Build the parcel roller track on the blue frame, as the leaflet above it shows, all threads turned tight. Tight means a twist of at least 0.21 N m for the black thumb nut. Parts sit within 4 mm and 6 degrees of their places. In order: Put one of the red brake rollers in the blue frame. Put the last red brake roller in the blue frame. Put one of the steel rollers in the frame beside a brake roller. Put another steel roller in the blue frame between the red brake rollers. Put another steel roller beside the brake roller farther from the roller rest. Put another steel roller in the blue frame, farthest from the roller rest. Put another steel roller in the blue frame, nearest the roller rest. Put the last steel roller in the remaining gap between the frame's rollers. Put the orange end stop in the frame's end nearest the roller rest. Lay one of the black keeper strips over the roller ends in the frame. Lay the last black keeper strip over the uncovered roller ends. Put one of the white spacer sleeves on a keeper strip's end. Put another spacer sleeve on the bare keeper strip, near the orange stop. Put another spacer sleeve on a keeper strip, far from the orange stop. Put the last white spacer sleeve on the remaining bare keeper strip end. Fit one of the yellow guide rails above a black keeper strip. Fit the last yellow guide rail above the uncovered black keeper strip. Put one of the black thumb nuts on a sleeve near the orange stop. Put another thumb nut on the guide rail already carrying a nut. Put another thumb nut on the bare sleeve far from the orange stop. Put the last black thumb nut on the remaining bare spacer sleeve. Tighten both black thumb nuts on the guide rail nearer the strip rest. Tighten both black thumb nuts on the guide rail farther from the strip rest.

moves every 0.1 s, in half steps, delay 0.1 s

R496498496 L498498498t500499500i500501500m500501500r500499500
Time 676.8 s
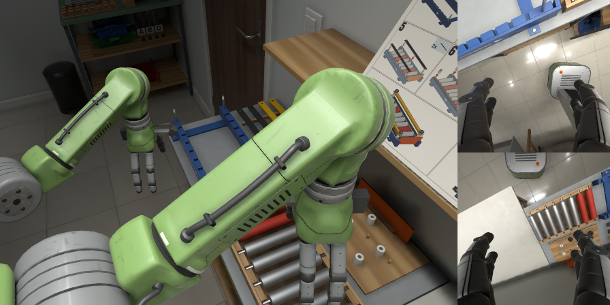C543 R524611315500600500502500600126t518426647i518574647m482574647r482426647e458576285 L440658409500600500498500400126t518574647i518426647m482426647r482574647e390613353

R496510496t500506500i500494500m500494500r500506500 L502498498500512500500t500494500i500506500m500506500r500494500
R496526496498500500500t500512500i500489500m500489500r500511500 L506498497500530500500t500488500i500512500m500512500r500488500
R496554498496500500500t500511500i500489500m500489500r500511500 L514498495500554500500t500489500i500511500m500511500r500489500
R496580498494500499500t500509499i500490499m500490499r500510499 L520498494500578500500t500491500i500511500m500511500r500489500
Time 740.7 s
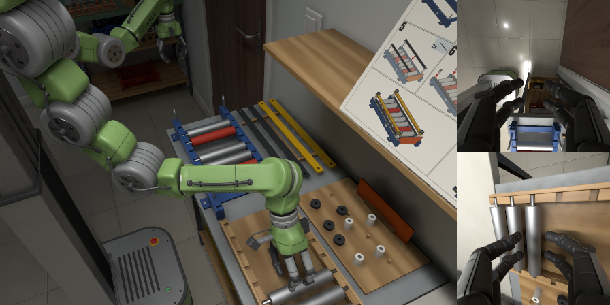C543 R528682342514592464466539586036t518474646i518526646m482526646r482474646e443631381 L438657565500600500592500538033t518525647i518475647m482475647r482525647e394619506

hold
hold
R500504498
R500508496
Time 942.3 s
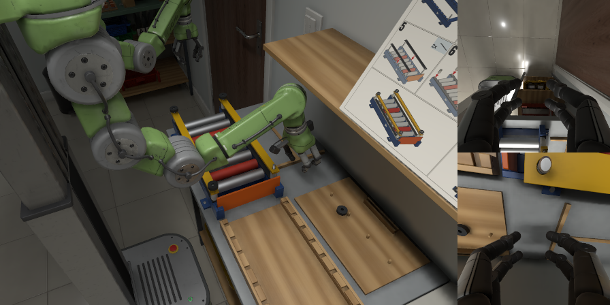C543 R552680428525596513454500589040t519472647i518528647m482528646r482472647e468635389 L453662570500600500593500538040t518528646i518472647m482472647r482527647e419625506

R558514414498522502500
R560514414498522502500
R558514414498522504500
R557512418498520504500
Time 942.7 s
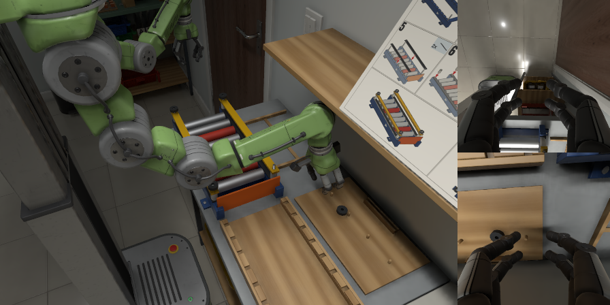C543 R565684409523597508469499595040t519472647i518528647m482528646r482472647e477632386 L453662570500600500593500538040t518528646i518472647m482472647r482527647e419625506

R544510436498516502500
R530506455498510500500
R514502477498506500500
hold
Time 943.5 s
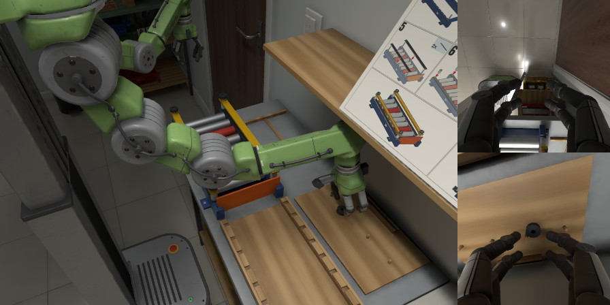C543 R574686396522598504480500598040t519472647i518528647m482528646r482472647e484629383 L453662570500600500593500538040t518528646i518472647m482472647r482527647e419625506

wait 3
R498500500
hold
hold
R498498498
hold
R498502498
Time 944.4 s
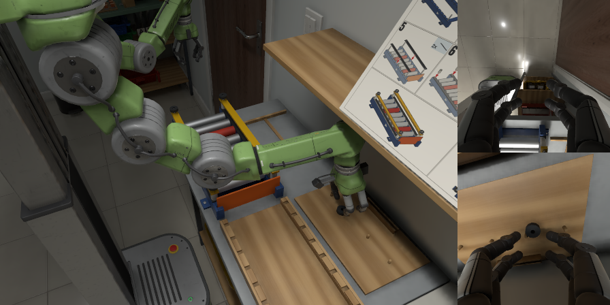C543 R574686397522598504479500598040t519472647i518528647m482528646r482472647e484629383 L453662570500600500593500538040t518528646i518472647m482472647r482527647e419625506

R500508498
R502518500
R504524500
R504522500
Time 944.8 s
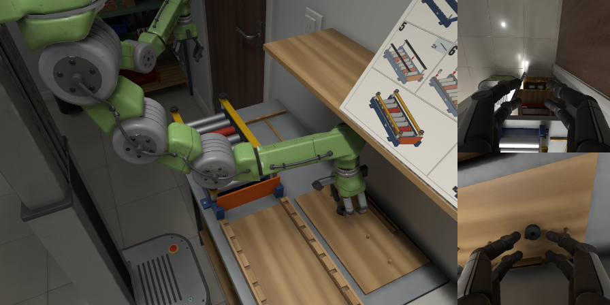C543 R575690397522598504479500598040t519472647i518528647m482528646r482472647e485629383 L453662570500600500593500538040t518528646i518472647m482472647r482527647e419625506

R502514500
R500508498
hold
R498498498
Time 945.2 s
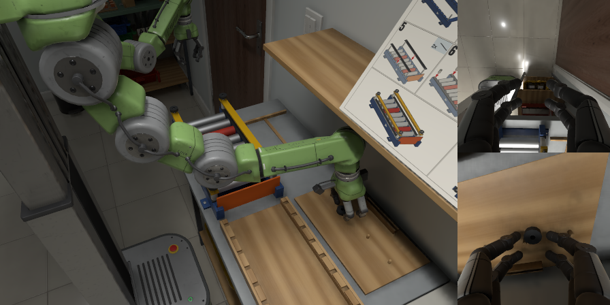C543 R575692397522598504479500598040t519472647i518528647m482528646r482472647e485629383 L453662570500600500593500538040t518528646i518472647m482472647r482527647e419625506

hold
Rt500504500i500497500m500498500r500503500
Rt500509500i500492500m500492500r500508500
Rt500511500i500488500m500489500r500511500
Rt500505499i500494499m500494499r500506499
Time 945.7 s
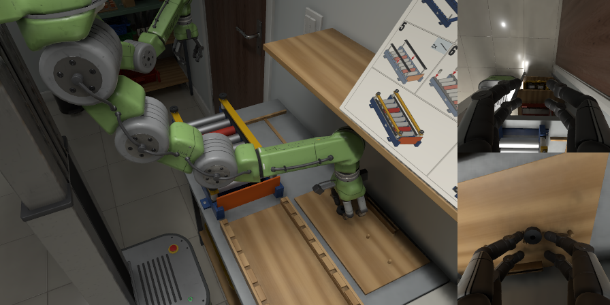C543 R575692397522598504479500598026t519480647i518522647m482521646r482479647e485629383 L453662570500600500593500538040t518528646i518472647m482472647r482527647e419625506

Rt500508497i500488496m500488496r500512496
Rt500513494i500481492m500484493r500517493
Rt500514494i500481492m500485494
Rt500515495i500480493m500490497r500510496
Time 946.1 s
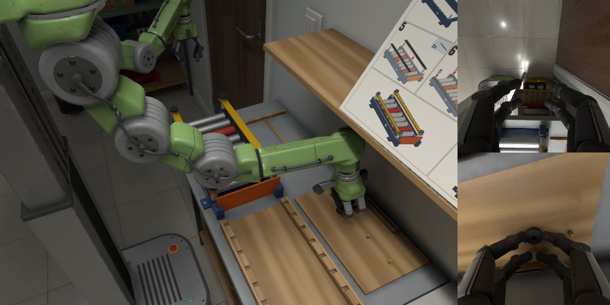C543 R575692397522598504479500598023t519481646i518520646m482507641r482494641e485629383 L453662570500600500593500538040t518528646i518472647m482472647r482527647e419625506

hold
Ri500479493
R498496498i500479492
R496488498
R492480501
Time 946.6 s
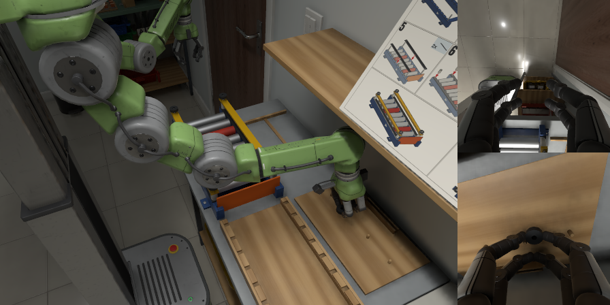C543 R575691397522597504479500598023t519482647i518520646m482506642r482494642e485629383 L453662570500600500593500538040t518528646i518472647m482472647r482527647e419625506

R473470511500498498500
R452462523502498496500
R433460530502500496500
R419462536502500496500
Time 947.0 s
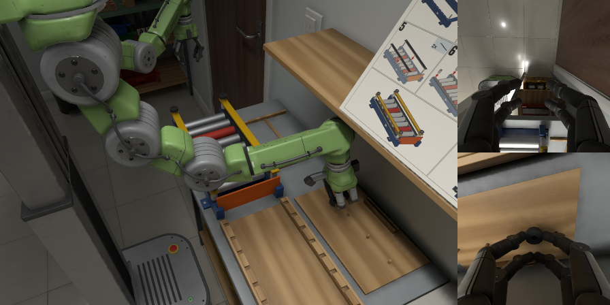C543 R566684401524597505479500598023t519482647i518520646m482506642r482494642e475633384 L453662570500600500593500538040t518528646i518472647m482472647r482527647e419625506

R413460540
R414458542502500498500
R418454544
R420450546500500502500
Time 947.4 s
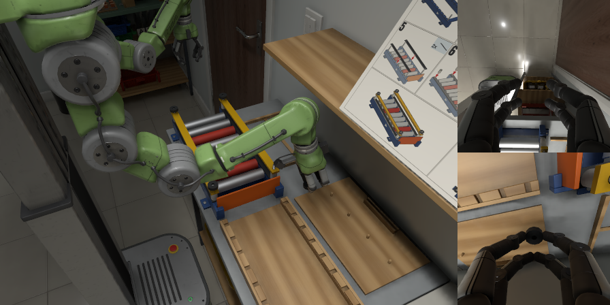C543 R548674411527596506479500598023t519482647i518520646m482506642r482494642e460637384 L453662570500600500593500538040t518528646i518472647m482472647r482527647e419625506

R424444549499500506500
R430442549499500508500
R445454539499500508500
R463470530
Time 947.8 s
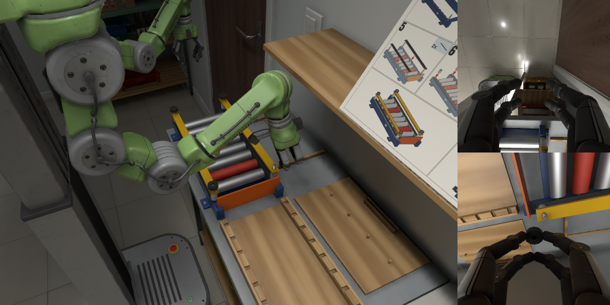C543 R533663421524597505479500598023t519482647i518520646m482506642r482494642e455635386 L453662570500600500593500538040t518528646i518472647m482472647r482527647e419625506

R483490516
R498506504
R506508499500500502500
R504506498
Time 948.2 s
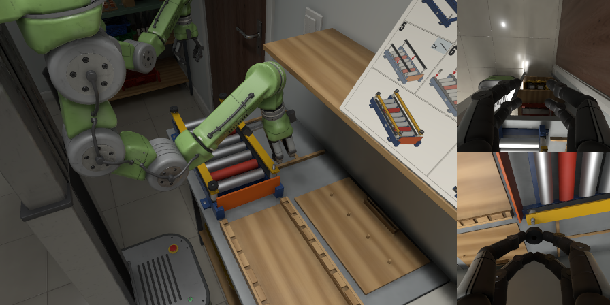C543 R531663423522597505479500598023t519482647i518520646m482506642r482494642e456634387 L453662570500600500593500538040t518528646i518472647m482472647r482527647e419625506

hold
hold
hold
hold
R496504496
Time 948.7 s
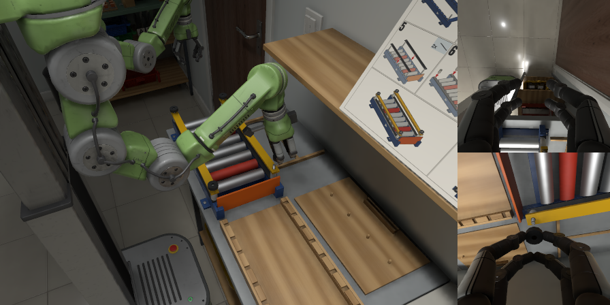C543 R532663423522597504479500598023t519482647i518520646m482506642r482494642e456634387 L453662570500600500593500538040t518528646i518472647m482472647r482527647e419625506

R493506495
R489510493502500500500
R487512493502500498500
R489514495
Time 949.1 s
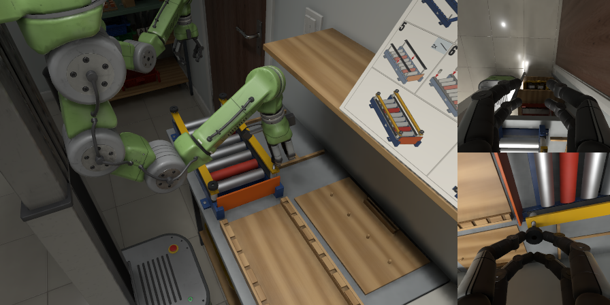C543 R530665422523597505479500598023t519482647i518520646m482506642r482494642e453636386 L453662570500600500593500538040t518528646i518472647m482472647r482527647e419625506

R494514497
R498512496
R498508498
R500504498
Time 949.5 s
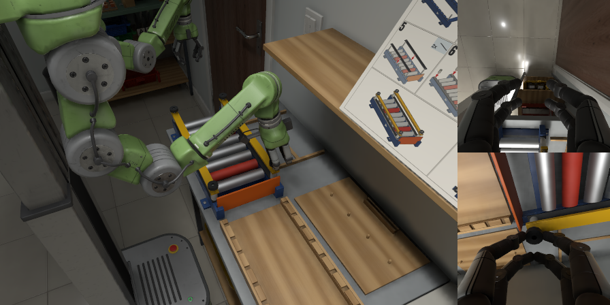C543 R529668422523597505479500598023t519482647i518520646m482506642r482494642e452637385 L453662570500600500593500538040t518528646i518472647m482472647r482527647e419625506

hold
hold
hold
R498502498
R498504498
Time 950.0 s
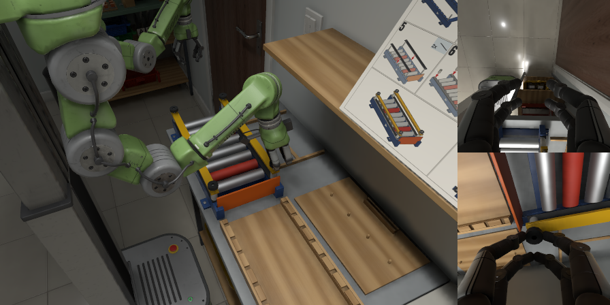C543 R529669422523597505479500598023t519482647i518520646m482506642r482494642e452637385 L453662570500600500593500538040t518528646i518472647m482472647r482527647e419625506

R498506498
R500506498
R500504496
hold
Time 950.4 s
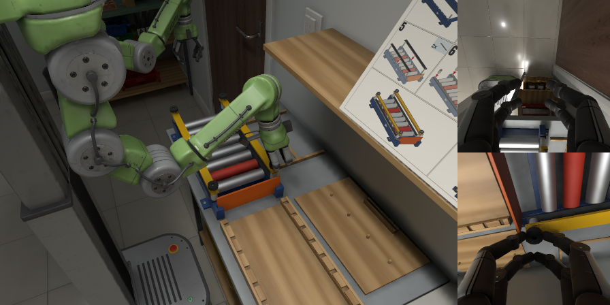C543 R529670422523597505479500598023t519482647i518520646m482506642r482494642e451637385 L453662570500600500593500538040t518528646i518472647m482472647r482527647e419625506

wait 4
R500500496
hold
hold
Rt500507498i500489497m500497499r500503499
Rt500499500i500499500m500499500r500501500
Ri500501500m500501500r500499500
Rt500498500i500501500m500502500r500498500
Rt500498500i500501500m500502500r500498500
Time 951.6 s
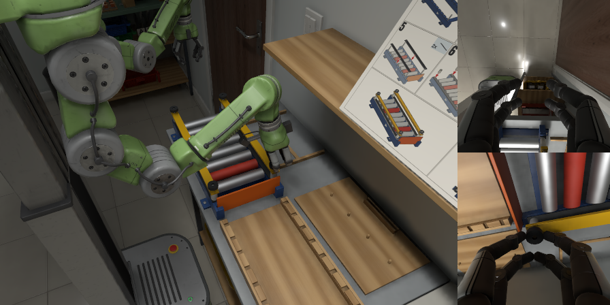C543 R529670422523597505479500598028t519480647i518523647m482508642r482492642e451637385 L453662570500600500593500538040t518528646i518472647m482472647r482527647e419625506

Rt500497500i500502500m500503500r500497500
Rt500493500i500507499m500514502r500487502
Ri500507499m500515503r500485503
Ri500504500m500514503r500487503
Ri500499500m500508502r500492502
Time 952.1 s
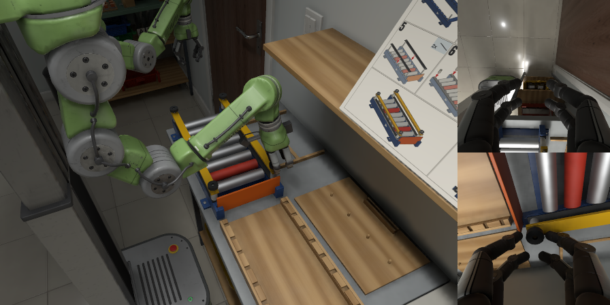C543 R529670422523597505479500598040t519473647i518529646m482520645r482480645e451637385 L453662570500600500593500538040t518528646i518472647m482472647r482527647e419625506

Rm500505501r500495501
Ri500498500r500497501
R500488498 L504498496500478498500
R500468498 L513498491500436496500
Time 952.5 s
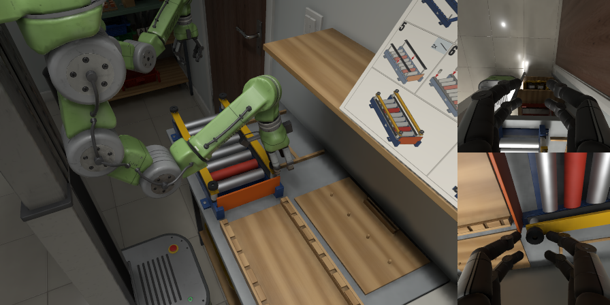C543 R529670422523597505479500598039t519473647i518528646m482526646r482473646e452637385 L453662570500600500592500540040t518528646i518472647m482472647r482527647e419625506

R498466500498482500500 L524498482501406494500
R496482504492450501500 L531498471501396494500
R495496507488426501500 L535500463499396494500
R493504507488420501500 L538500456499396494500
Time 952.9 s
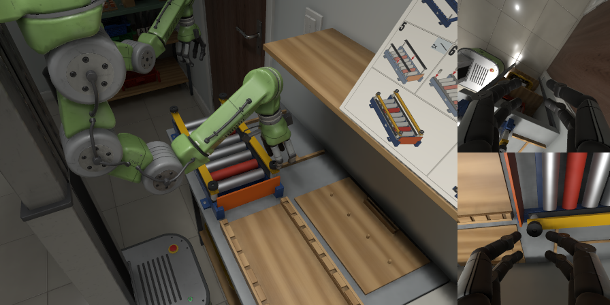C543 R529665423521598507456504589039t519473647i518528646m482527646r482473647e453634386 L459662566504600502545496589040t518528646i518472647m482472647r482528647e419624501

R493506507490418501500 L538500452499396494500
R491504507490418501500 L534500453499396494500
R488504505490418499500 L530502453500396496500
R486506503490418499500 L528502453500396496500
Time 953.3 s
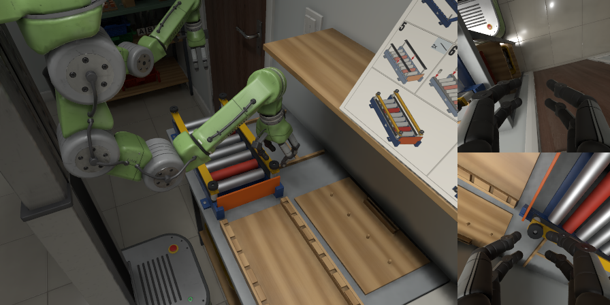C543 R527666425515598510412509547039t519473647i518528646m482527646r482473647e454632386 L467662556505600506468496595040t518528646i518472647m482472647r482528647e419622493

R488506501490420501500 L526502451500396496500
R488506499492418501500 L523502450498396496500
R488506497492418501500 L521502446498396496500
R487506495492418501500 L521502444498396496500
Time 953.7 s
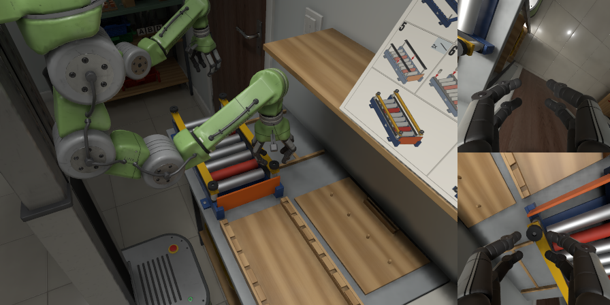C543 R524668426508599510401510486039t519473647i518528646m482527646r482473647e454629386 L473663546502600509410498544040t518528646i518472647m482472647r482528647e418619487

R489506495492418501500 L521502442498396496500
R489508493494418501500 L520502438498396498500
R491506491494420501500 L520502436498396498500
R491504489494420499500e502492500 L522502434498396498500e505492486
